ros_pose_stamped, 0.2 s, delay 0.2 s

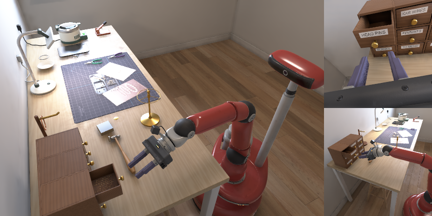R 573 -356 150, 77 -54 -33, -58 -82 0, 40. Camera 970 -105 822, -71 -27 -65, -35 94 -1
pose: {position: {x: 0.5731, y: -0.3560, z: 0.1496}, orientation: {x: 0.778, y: -0.248, z: 0.550, w: 0.175}}
gripper: {position: 0.0401}

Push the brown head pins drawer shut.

pose: {position: {x: 0.6170, y: -0.3877, z: 0.1463}, orientation: {x: 0.770, y: -0.245, z: 0.561, w: 0.179}}
